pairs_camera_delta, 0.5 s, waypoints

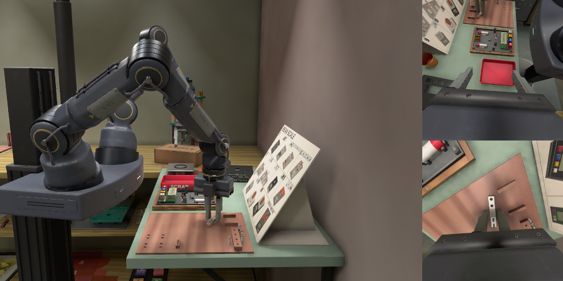R 7 227 1026, -1 98 19, 93 8 -36, 21. L -94 13 1403, 2 83 -56, -100 0 -3, 90. Base. Camera 443, 1 -98 -19

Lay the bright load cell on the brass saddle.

R: position x=+0 y=+6 z=+1 rotation rx=+0.0 ry=+0.0 rz=-0.1 grip=-21 | L: position x=+0 y=+0 z=+0 rotation rx=+0.3 ry=-0.2 rz=+0.2 | base forward=+0 left=+0 turn_left=+0.0
